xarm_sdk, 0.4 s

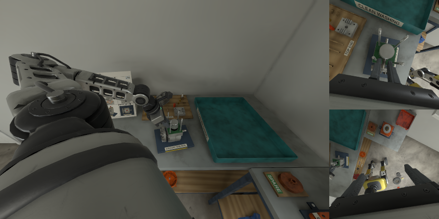R 346 -208 541, 0 0 -100, 0 -100 0, 110. L 314 341 141, 43 -21 -88, -44 -90 0, 18. Base. Head 53 42. Camera 90 67 553, 45 59 -67, 80 -60 0
right.set_servo_cartesian([346.1, -208.3, 540.7, -180.0, 0.0, 0.0])
right.set_gripper_position(850)
left.set_servo_cartesian([313.9, 340.8, 140.8, -179.7, -28.7, -26.0])
left.set_gripper_position(135)
base.move(0.0, 0.0, 0.0)
head.move(52.9, 42.1)

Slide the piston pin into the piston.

right.set_servo_cartesian([346.0, -208.3, 540.7, -180.0, -0.1, 0.0])
left.set_servo_cartesian([288.1, 352.5, 131.9, -179.7, -28.6, -26.0])
base.move(-0.1, 0.0, 0.0)
